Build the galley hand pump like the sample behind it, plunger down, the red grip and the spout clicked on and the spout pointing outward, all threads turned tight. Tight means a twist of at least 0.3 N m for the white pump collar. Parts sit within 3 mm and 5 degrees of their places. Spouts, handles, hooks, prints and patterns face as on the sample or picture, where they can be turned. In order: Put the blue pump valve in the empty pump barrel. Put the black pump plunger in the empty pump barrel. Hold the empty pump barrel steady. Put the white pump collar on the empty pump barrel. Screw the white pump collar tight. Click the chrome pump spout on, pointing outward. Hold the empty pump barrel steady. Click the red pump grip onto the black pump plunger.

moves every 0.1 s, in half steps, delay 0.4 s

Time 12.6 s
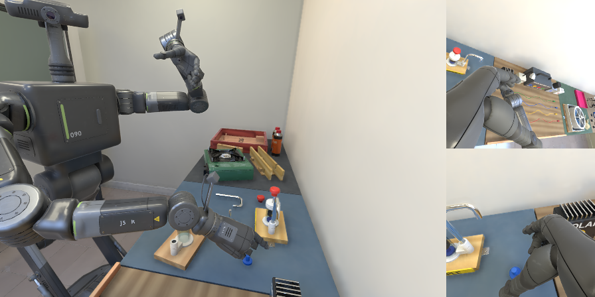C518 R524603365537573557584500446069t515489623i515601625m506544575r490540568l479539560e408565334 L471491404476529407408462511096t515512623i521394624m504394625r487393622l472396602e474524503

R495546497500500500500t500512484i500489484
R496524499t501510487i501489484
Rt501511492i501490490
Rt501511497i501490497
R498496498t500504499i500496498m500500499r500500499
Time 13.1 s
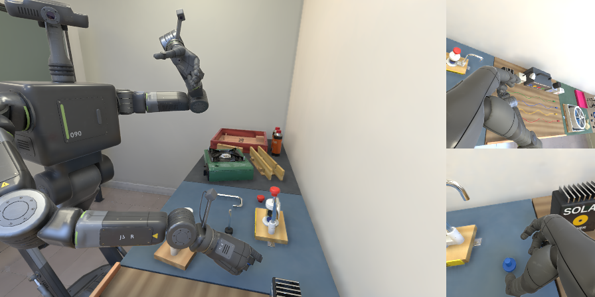C518 R523616364537573557584500445040t516509617i515586621m506544575r490540567l479539560e407569337 L471491404476529407408462511096t515512623i521394624m504394625r487393622l472396602e474524503

Rt500498499i500499499
Rt500499500i500497500
Rt500501500
hold
Rt500503500
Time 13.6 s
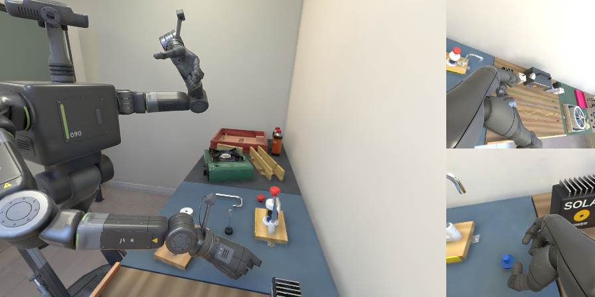C518 R523618364537573557584500445020t517523607i517571607m506544574r490540566l479539560e407570338 L471491404476529407408462511096t515512623i521394624m504394625r487393622l472396602e474524503

R500500502t501509497i502491496m500500499r500501499l500500499
R504506507t501502500i500500499m500500501r499500500l499500500
R507516515t500499500i500502500m500500501
R511524522t500497501i499505502r500500501l500500501
R513530524
R515528526l501500500
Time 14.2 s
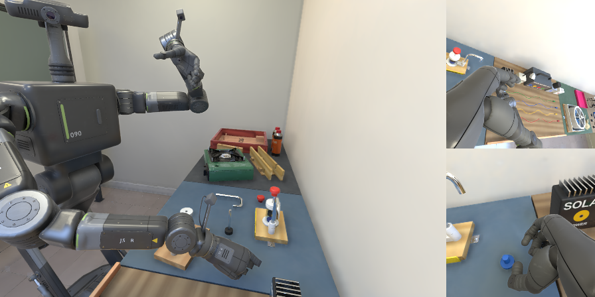C518 R523618364537573557584500445015t517525606i517567607m506544574r491540566l479539559e407570338 L471491404476529407408462511096t515512623i521394624m504394625r487393622l472396602e474524503

R513524522
R509518516
R506512511
R504506507
R501502504
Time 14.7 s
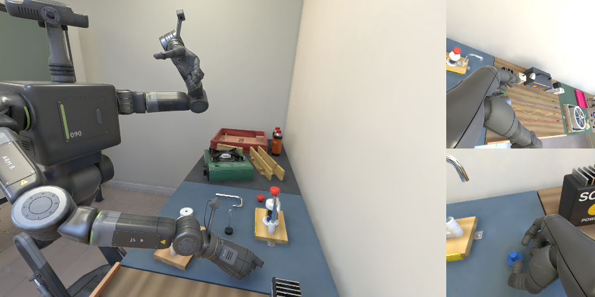C518 R526625369537573557584500445016t517525606i517569608m506544575r490540566l479539560e411571345 L471491404476529407408462511096t515512623i521394624m504394625r487393622l472396602e474524503

hold
hold
hold
hold
hold
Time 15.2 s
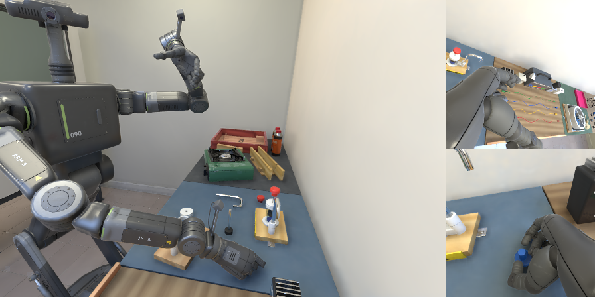C518 R528628372537573557584500445016t517525606i517569608m506544575r490540566l479539560e414571351 L471491404476529407408462511096t515512623i521394624m504394625r487393622l472396602e474524503

hold
R496496499
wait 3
Rt500504500i500496500
Rt500505500i500495500
hold
Ri501495500
Ri501495500
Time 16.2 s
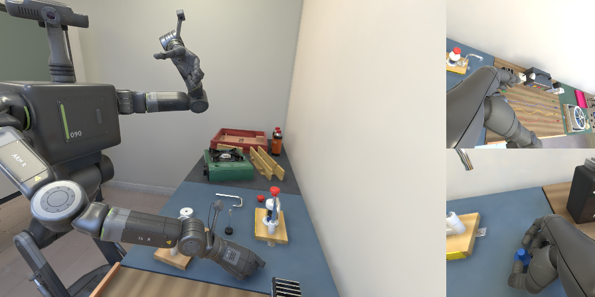C518 R528628372537573557584500445016t517525606i517569608m506544575r490540566l479539560e414571351 L471491404476529407408462511096t515512623i521394624m504394625r487393622l472396602e474524503

Rt501501500i501495500
Rt500502500i500495500
Rt500503500i500495500
Rt500504500i500495500
Rt500501500i500499499
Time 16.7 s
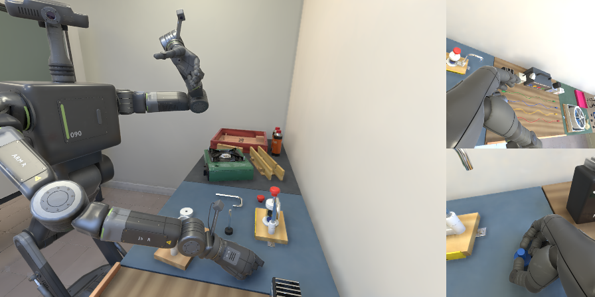C518 R528628372537573557584500445007t517530606i518561608m506544574r490540566l479539560e414571351 L471491404476529407408462511096t515512623i521394624m504394625r487393622l472396602e474524503

Rt501502499i501497498m500500499r500500499l500500499
Rt500505497i501494496m500500497r500500497l500500497
R498496500t501507496i502492495
R498492500i501493496m500500497r500500497l501500497e503492493
R494484501500498500500t500507497i501491496m500500497r500500497l501501497
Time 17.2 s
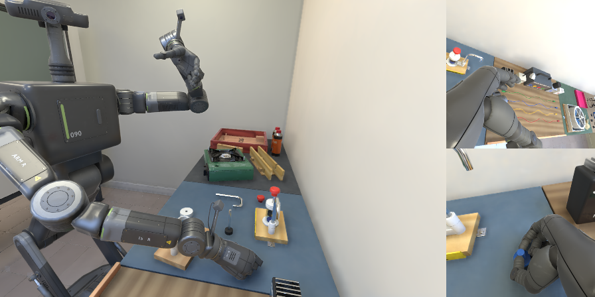C518 R528628372537573557584500445003t517532607i518558609m506544574r490540566l479539560e414571351 L471491404476529407408462511096t515512623i521394624m504394625r487393622l472396602e474524503

R488470500500496500500i501491496m500500497
R473456507500492500500m500500497r500500497l500500498
R450442514500488500500m500500497r500500497l500500498
R427438521500484500500
R407436527502482500500m500500497r499501497l500501498
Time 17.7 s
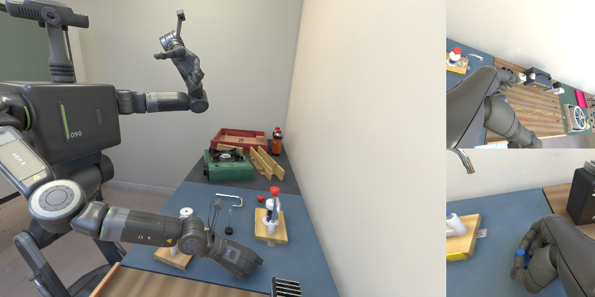C518 R528626372537573557584500446002t518534606i518557608m506544570r491540562l479540555e414570349 L471491404476529407408462511096t515512623i521394624m504394625r487393622l472396602e474524503

R398436531502480500500
R394438533502480500500m500500497e435490431
R398438533500480500500
R396444533500480502500m500501498r500501499l500501499
R400450532500480502500
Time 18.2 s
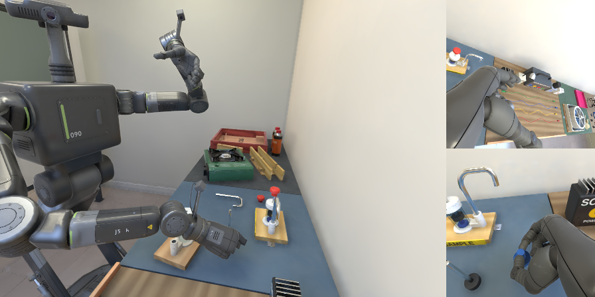C518 R512613376530573561589500455002t518534606i518557609m506544566r490540558l479540552e403571334 L471491404476529407408462511096t515512623i521394624m504394625r487393622l472396602e474524503

R410468528502480500500
R423484523502480500500
R442500518500484502500r500502499
R464504513500490502500
R483504507
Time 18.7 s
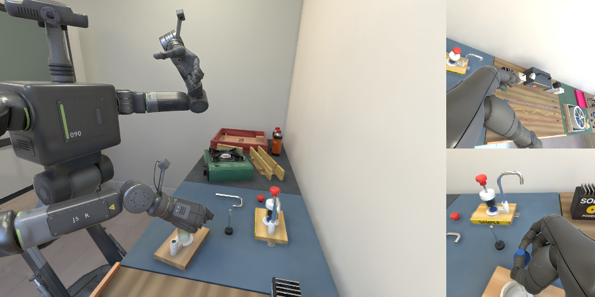C518 R487599384521574564595500470002t518534606i518557609m506545563r490542556l478541551e388569319 L471491404476529407408462511096t515512623i521394624m504394625r487393622l472396602e474524503

hold
R498498500
hold
hold
R498500500
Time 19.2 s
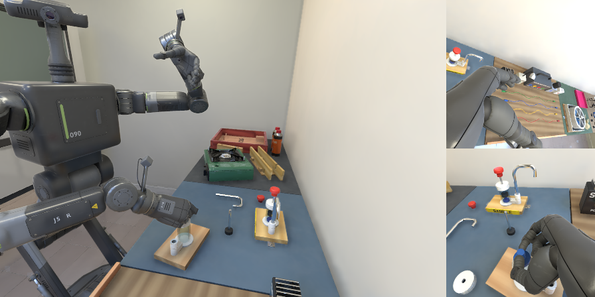C518 R477599387514573566598500479002t518534606i518557609m506545563r490543556l478542551e381568315 L471491404476530407408462511096t515512623i521394624m504394625r487393622l472396602e474524503

R498502500502500498500
R498508502501500496500
R496512501501500494500
R496514501
R498514500
R498512500500500498500
R498512500
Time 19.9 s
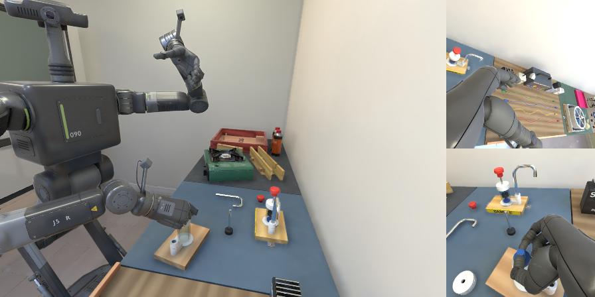C518 R477601387516573567598499479002t518534606i518557609m506545563r490543556l478542551e380568315 L471491404476530407408462511096t515512623i521394624m504394625r487393622l472396602e474524503

R498510500
R498506500
hold
hold
R498498500
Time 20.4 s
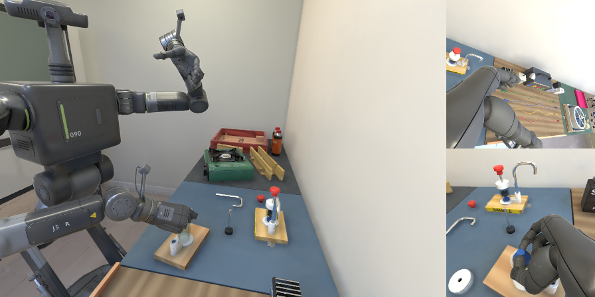C518 R477604387517572567598497479002t518534606i518557609m506545563r490543556l478542551e379571316 L471491404476530407408462511096t515512623i521394624m504394625r487393622l472396602e474524503

Lm500503500
Li498500500m500520498r500513502l500503502
Li496500500m500547483r501546492l502524507
Li495500500m502556459r502562468l506556494
Lm502541454r502551450l507562465
Li498500500m502517466r501522456l504540454
Lr501505476l502511463
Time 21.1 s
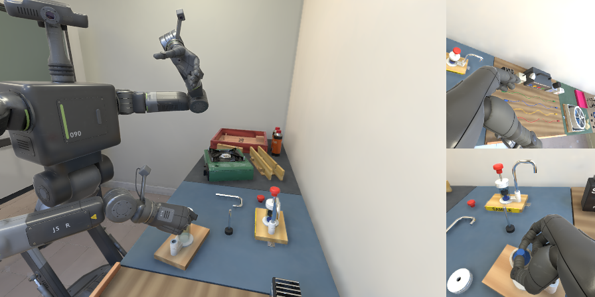C518 R477605387517572567598497479002t518534606i518557609m506545563r490543556l478542551e379571316 L471491404476530407408462511096t515512623i520394624m504406625r488400623l472397603e474524503

Lr501501493l501500487
Lt500499500i499501500r501500495l501499494
Rt500503498i501496498 L502508502t500494501i499507501m500500499
Rt500499500i500501500 L507524503502502498500t500488501i500511501
R498496500 L519550504503504493500t500486500i500514499
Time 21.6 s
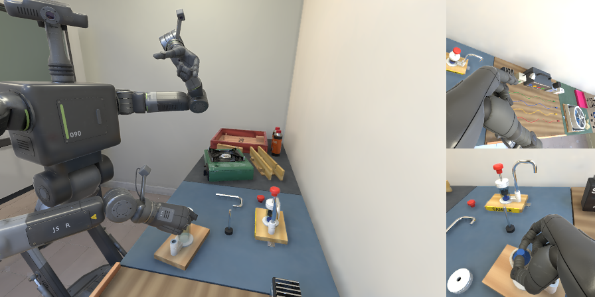C518 R477605387517572567598497479002t518534606i518557609m506545563r490543556l478542551e379571316 L471491404476530407408462511072t515512623i516395624m506456575r490460570l478462563e474524503

R498492498t500498500i500502500 L530572506504506489500t500487496i500513492
R495484493t500497500i500502499e498484488 L538592507504506489500t500488489i500514485
R491474487t500496500i499504499 L540600506504506489500t500488484i501512485
R482460481t500495500i499507499m500499505r500498504l500500503 L542604506506506489500t500490486i501510490
R472448473t500498500m500498507l500499503 L542604506505508487500t501489492i502510496
